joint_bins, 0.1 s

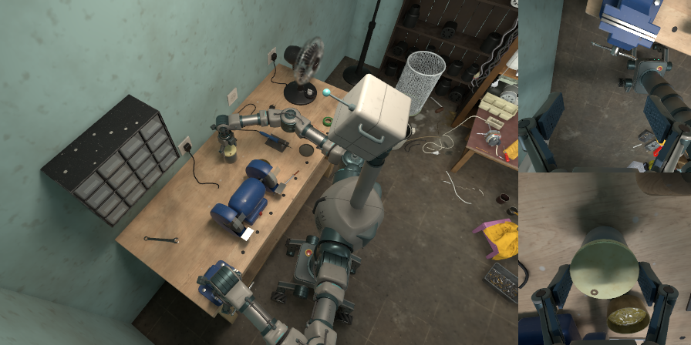R joints 95 31 -97 54 -85 87 -135, 644 -295 92, 0 0 -100, -39 -92 1, 78. L joints 7 117 17 111 123 -99 27, 337 421 322, 0 0 -100, 0 -100 0, 96. Torso joints 367. Base. Camera 148 574 1472, 19 -48 -86, -95 -29 -4

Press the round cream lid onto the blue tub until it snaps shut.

128 128 128 128 128 128 128 185 128 128 128 128 128 128 128 255 128 128 128 128
